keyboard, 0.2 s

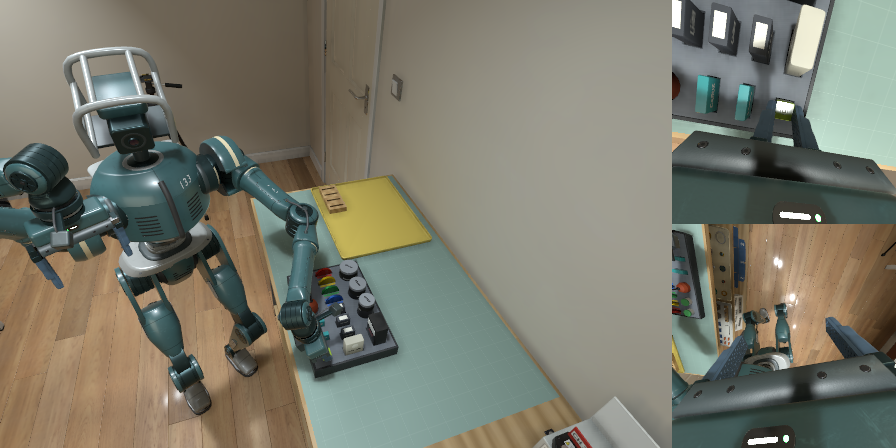R -438 530 477, 0 100 0, -74 0 -68, 110. L -7 926 534, 33 94 11, 30 0 -95, 23. Base. Camera 984, 2 66 75, 100 -2 0

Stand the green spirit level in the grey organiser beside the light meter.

L> z15
